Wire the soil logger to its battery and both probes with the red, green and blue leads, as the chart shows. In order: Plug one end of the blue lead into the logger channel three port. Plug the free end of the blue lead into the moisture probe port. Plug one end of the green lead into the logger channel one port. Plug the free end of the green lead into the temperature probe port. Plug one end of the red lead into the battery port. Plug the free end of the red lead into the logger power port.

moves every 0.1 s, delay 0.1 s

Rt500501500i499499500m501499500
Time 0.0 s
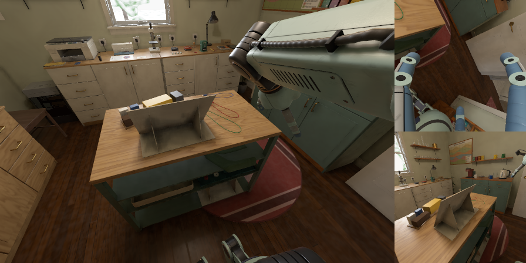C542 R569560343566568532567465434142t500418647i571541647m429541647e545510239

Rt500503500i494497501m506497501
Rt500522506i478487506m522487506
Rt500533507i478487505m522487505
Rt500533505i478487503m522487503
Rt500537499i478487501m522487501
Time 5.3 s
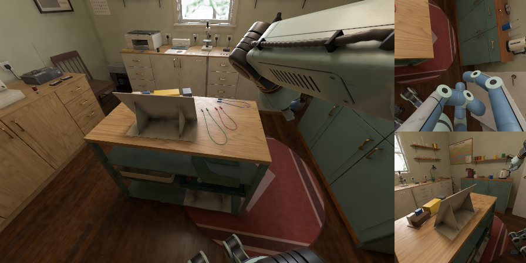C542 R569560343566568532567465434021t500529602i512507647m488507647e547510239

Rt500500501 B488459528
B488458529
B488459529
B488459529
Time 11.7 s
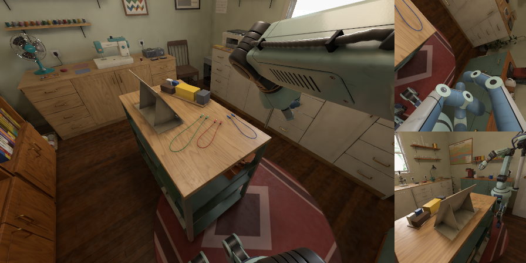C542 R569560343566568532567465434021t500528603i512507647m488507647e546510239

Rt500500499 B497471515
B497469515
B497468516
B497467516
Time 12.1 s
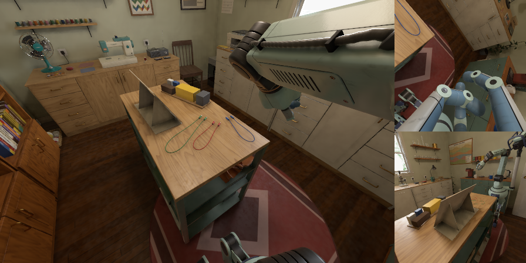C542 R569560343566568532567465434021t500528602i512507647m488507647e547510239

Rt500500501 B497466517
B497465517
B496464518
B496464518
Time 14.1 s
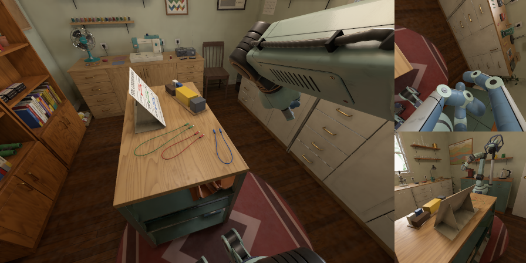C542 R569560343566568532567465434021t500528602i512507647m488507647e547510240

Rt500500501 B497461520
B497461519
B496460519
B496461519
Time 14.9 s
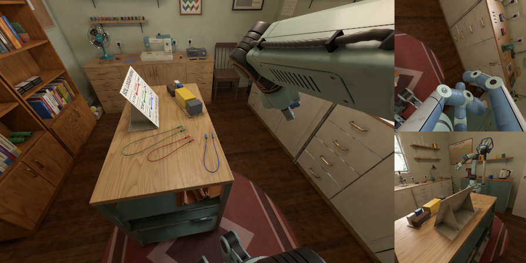C542 R569560343566568532567465434021t500528602i512507647m488507647e547510239

B497465517
Rt500500501 B497466517
B497467516
B497469516
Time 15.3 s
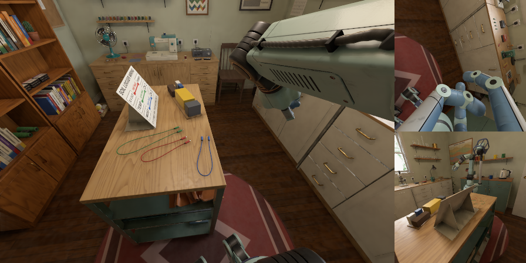C542 R569560343566568532567465434021t500528602i512507647m488507647e546510239

B497470515
B497470515
Rt500500499 B497471514
B497473513
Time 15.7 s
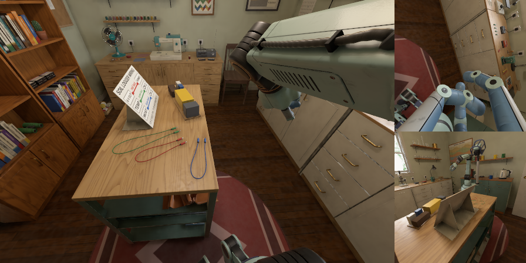C542 R569560343566568532567465434021t500528603i512507647m488507647e546510239

B497475512
B497476512
B498477512
B498478511
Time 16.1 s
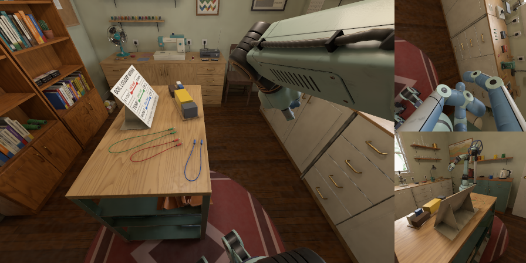C542 R569560343566568532567465434021t500528602i512507647m488507647e546510239

B498480510
B498482509
B498483509
B498485508
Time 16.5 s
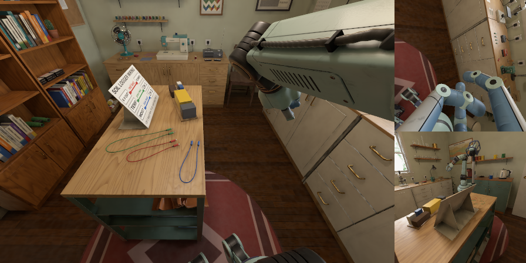C542 R569560343566568532567465434021t500528602i512507647m488507647e546510239

B498486507
Rt500500499 B499488506
B499489505
Rt500500501 B499491504
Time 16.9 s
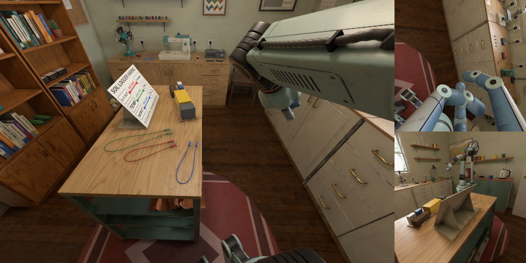C542 R569560343566568532567465434021t500528601i512507647m488507647e545510239

Rt500500501 B499493503
Rt500500501 B499495503
B500496502
hold
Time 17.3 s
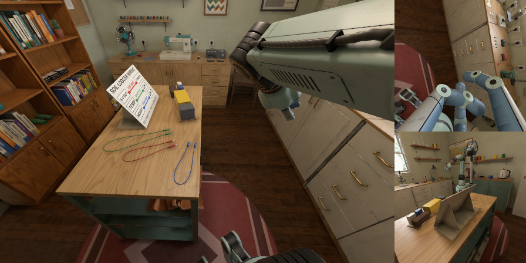C542 R569560343566568532567465434021t500528602i512507647m488507647e545510239

B500499501
B500498502
B501496503
Rt500500499 B501494504
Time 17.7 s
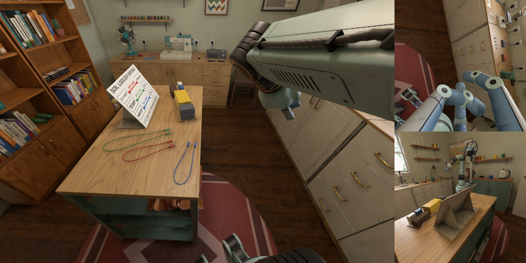C542 R569560343566568532567465434021t500528602i512507647m488507647e545510239

B502493506
B503491508
Rt500500501 B503489510
B504487511
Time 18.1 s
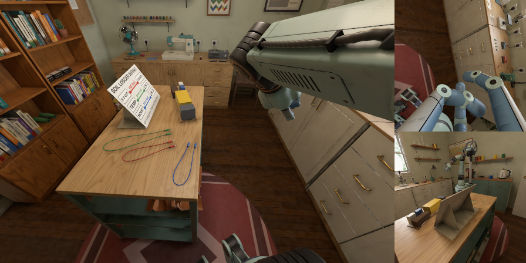C542 R569560343566568532567465434021t500528601i512507647m488507647e546510239

B504485513
B505483515
B505481516
B506480517
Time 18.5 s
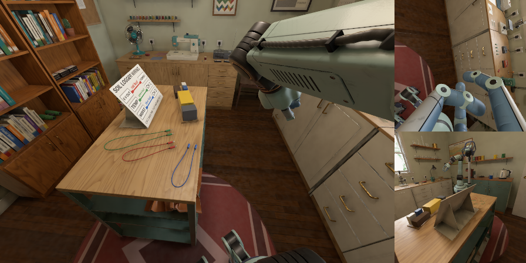C542 R569560343566568532567465434021t500528603i512507647m488507647e546510239

B506478519
Rt500500499 B507477520
B507475522
B508473523
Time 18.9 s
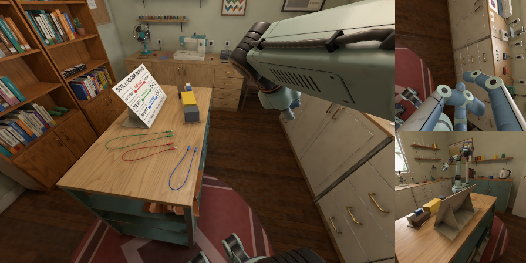C542 R569560343566568532567465434021t500528602i512507647m488507647e546510240

Rt500500501 B508472524
Rt500500501 B509471525
B509469527
B510468528
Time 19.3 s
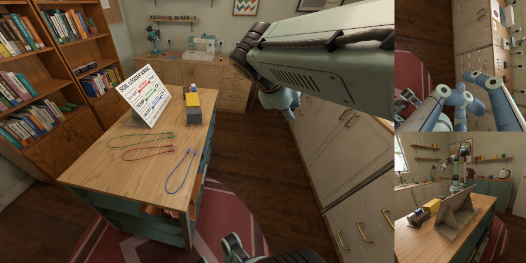C542 R569560343566568532567465434021t500528602i512507647m488507647e546510240

B510467529
B510466529
B510465530
Rt500500499 B511464532
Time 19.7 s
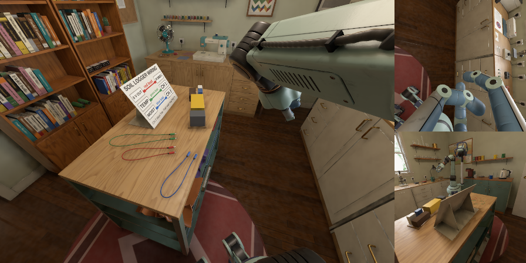C542 R569560343566568532567465434021t500528603i512507647m488507647e547510240

B511463532
B512462533
Rt500500501 B512461533
Rt500500501 B512461534
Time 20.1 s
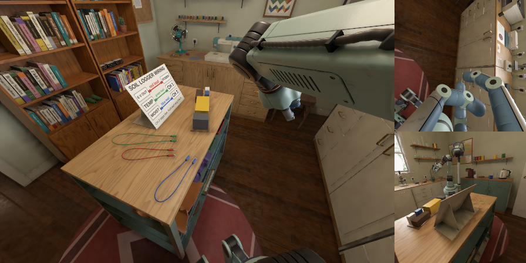C542 R569560343566568532567465434021t500528602i512507647m488507647e547510240

B512461534
B512461535
B512460535
Rt500500499 B512459535
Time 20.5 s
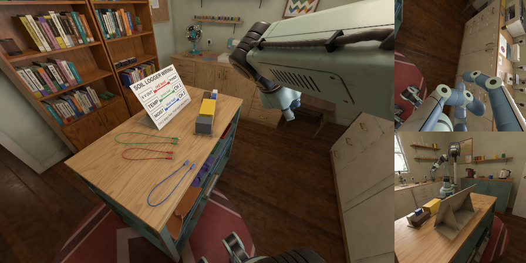C542 R569560343566568532567465434021t500528603i512507647m488507647e547510240

B512460535
B512460535
B512460535
Rt500500501 B513460534
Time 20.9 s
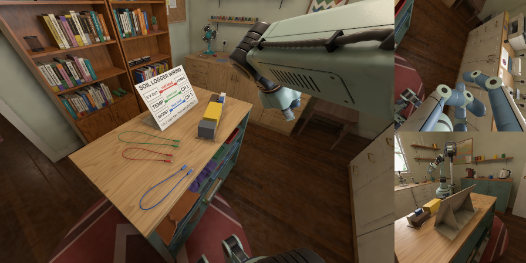C542 R569560343566568532567465434021t500528602i512507647m488507647e547510240

B513460534
B512461534
B511461534
B511462534
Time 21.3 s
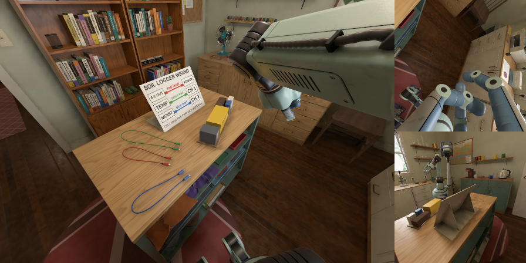C542 R569560343566568532567465434021t500529603i512507647m488507647e547510240

B511463532
Rt500500499 B511463531
B511464531
B511465531
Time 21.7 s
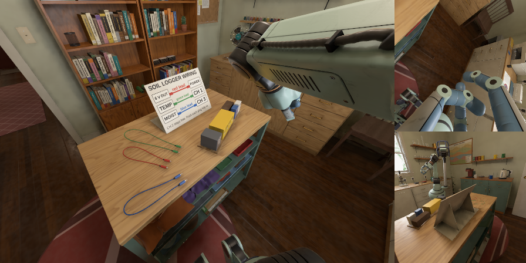C542 R569560343566568532567465434021t500528602i512507647m488507647e546510240

B511466530
Rt500500501 B510467529
B509469527
B509470526
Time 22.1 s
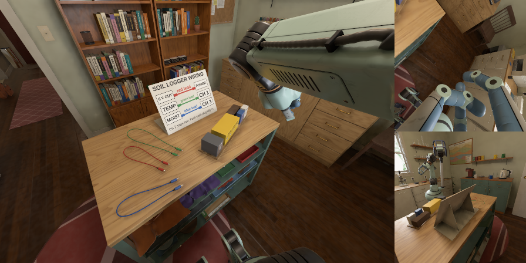C542 R569560343566568532567465434021t500529602i512507647m488507647e546510240

B508471525
B508472524
Rt500500499 B508473523
B507475521
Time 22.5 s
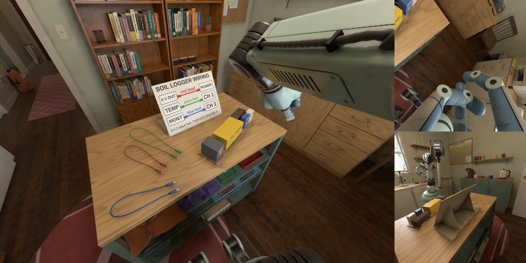C542 R569560343566568532567465434021t500528603i512507647m488507647e546510240

B507477520
B506479519
Rt500500501 B506480517
B505482516
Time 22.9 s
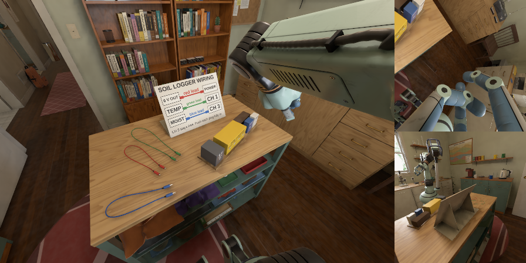C542 R569560343566568532567465434021t500528602i512507647m488507647e546510239

B505484514
B504485513
B503487511
B503489509
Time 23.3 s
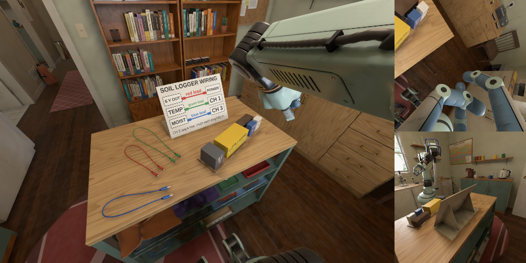C542 R569560343566568532567465434021t500528603i512507647m488507647e545510239

Rt500500499 B503491507
B502493506
B501495505
hold
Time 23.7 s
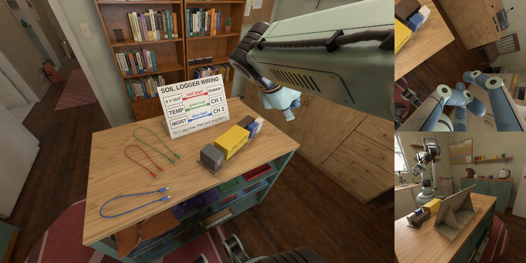C542 R569560343566568532567465434021t500528602i512507647m488507647e545510239

hold
hold
hold
hold
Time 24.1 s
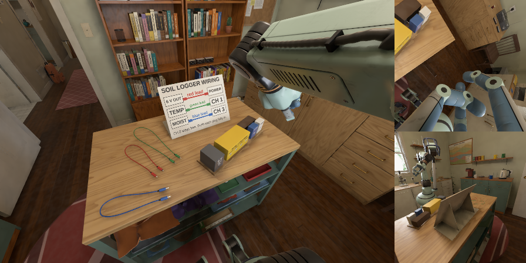C542 R569560343566568532567465434021t500529602i512507647m488507647e545510239

R496503502496496499500
R491506504491490498500
R486510507486484497500t500500499
R482514509482479495500
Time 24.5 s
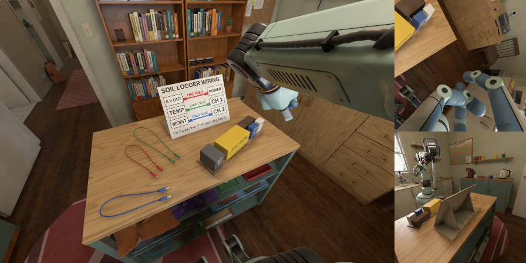C542 R566562345565569532572458445021t500528602i512507647m488507647e545510241

R477517510479474494500t500499500
R474519510476471494500t500500501
R473519510476471494500
R472520509477470494500
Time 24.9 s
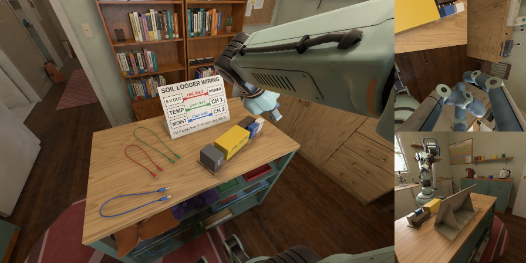C542 R556570349559574533580440493021t500528602i512507647m488507647e545509248

R470520507477469494500
R469520506477469494500
R468521505478468494500
R468521504479467494500
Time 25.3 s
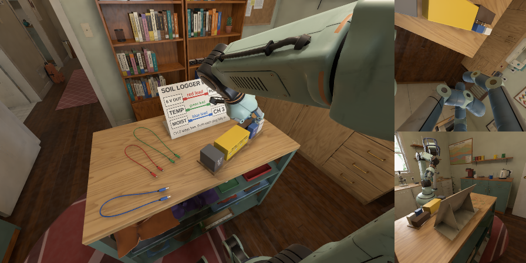C542 R542579352552580531563440549021t500528602i512507647m488507647e544509256

R467521501479468494500t500500499
R466521500479467494500
R465522499480467494500t500499500
R465523497481466494500t500500501
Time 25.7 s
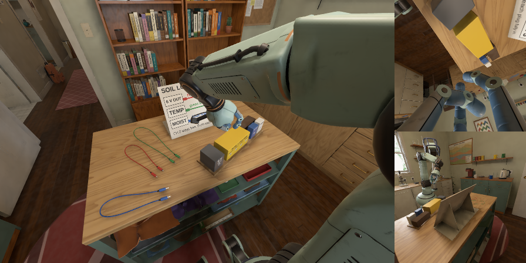C542 R527588353545584529523458588021t500528601i512507647m488507647e541510263

R464523495481467494500
R463522493481467494500
R463523491481466494500
R462525489481465495500
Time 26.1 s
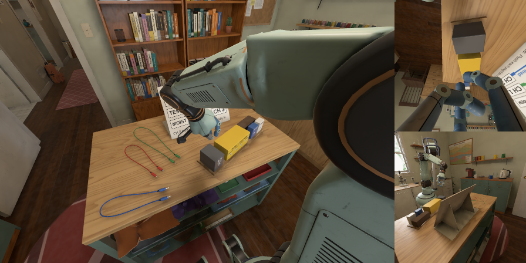C542 R511598350540588526472485595021t500529602i512507647m488507647e535512271

R461525486482465495500
R460525484483466495500
R460526480483466495500t500500499
R459527477482465495500
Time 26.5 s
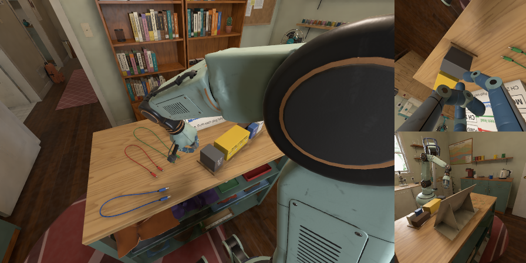C542 R493610343536591522428512568021t500529602i512507647m488507647e527515277

R459527474483465495500
R459528471484465495500t500500501
R461529467484466495500
R463528464485468495500
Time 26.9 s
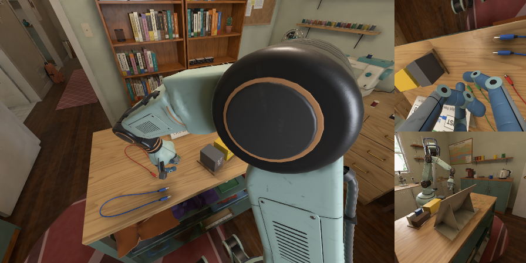C542 R475622331534593517406531517021t500529602i512507647m488507647e515520281

R468525466487473495500
R473522469489477496500
R481516476492484498500t500500499
R489510484495490499500
